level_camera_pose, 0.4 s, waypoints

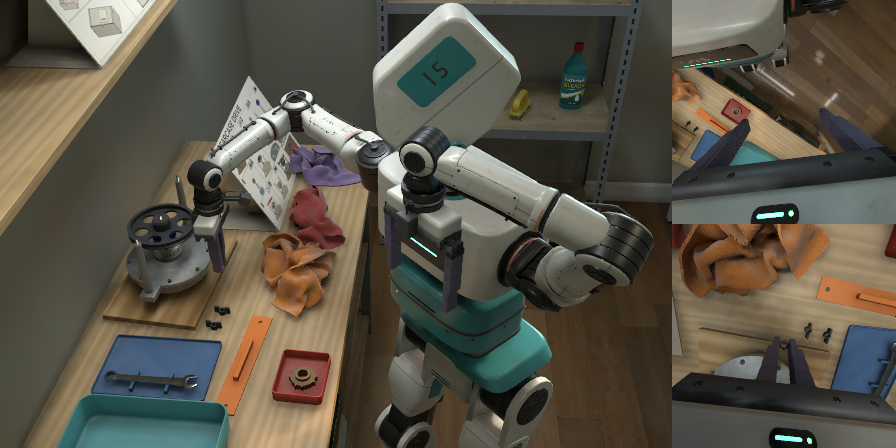R -336 1224 1459, 0 100 -1, -16 -1 -99, 16. L 107 883 990, 0 100 0, 60 0 -80, 128. Base. Camera 1330, -3 61 80, 100 4 0
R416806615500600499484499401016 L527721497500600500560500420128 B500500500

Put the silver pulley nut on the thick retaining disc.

R412784617500600500520500402011
